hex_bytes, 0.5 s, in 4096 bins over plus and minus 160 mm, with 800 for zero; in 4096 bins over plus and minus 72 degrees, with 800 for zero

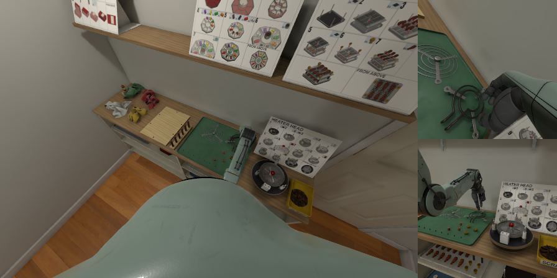R 241 832 561, 14 99 1, 17 -3 98, 32, tips 19 30 149, 31 82 150, 8 82 150, -14 49 80. Base. Camera 1807, 0 83 56, 100 0 0

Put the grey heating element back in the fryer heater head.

9989A49067C281D5DEB85800800800800800800800800800800800800800800800
